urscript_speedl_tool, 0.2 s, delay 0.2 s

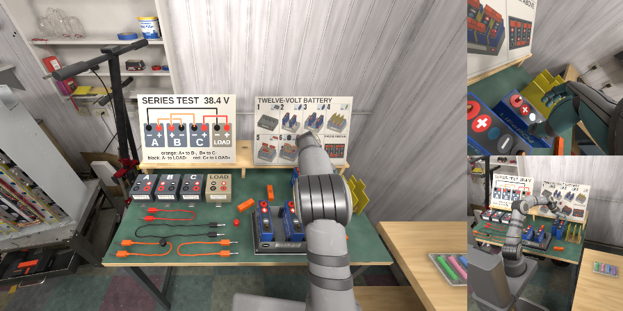R 345 556 506, -1 100 0, 100 1 0, 46, tips 13 10 105, 18 68 106, 4 68 105. Base. Camera 689, 0 65 76, 100 0 0

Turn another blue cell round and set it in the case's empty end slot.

speedl(in_tool([-0.004, 0.002, 0.057, 0.00, 0.00, 0.00]), a=5)
rq_move(109)
set_thumb([0.000, 0.000, 0.000])
set_index([0.000, 0.000, 0.000])
set_middle([0.000, 0.000, 0.000])
set_base([0.000, 0.000, 0.00])
